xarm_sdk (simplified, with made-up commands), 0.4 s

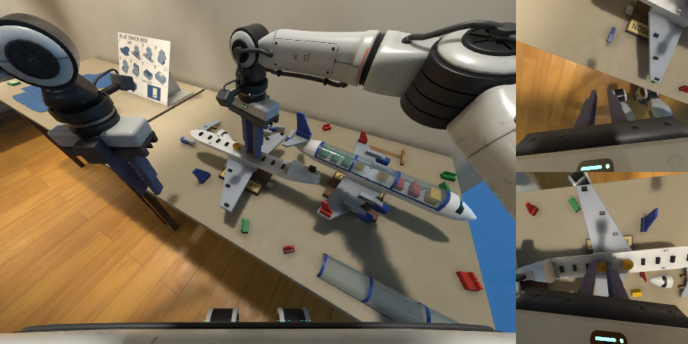R 533 14 129, 0 0 -100, 69 72 0, 22. L 378 246 159, 0 0 -100, -2 -100 0, 25. Base. Head 0 49. Camera 148 0 475, 66 0 -75, 0 -100 0
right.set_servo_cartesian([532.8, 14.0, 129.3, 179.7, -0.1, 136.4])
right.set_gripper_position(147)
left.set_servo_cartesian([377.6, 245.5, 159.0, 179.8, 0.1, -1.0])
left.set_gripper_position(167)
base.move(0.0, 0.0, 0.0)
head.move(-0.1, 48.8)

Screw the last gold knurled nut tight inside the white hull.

right.set_servo_cartesian([532.8, 13.1, 129.3, 179.7, -0.1, 120.9])
right.set_gripper_position(81)
left.set_servo_cartesian([377.6, 245.1, 159.1, 179.8, 0.1, -1.0])
head.move(-0.1, 48.7)
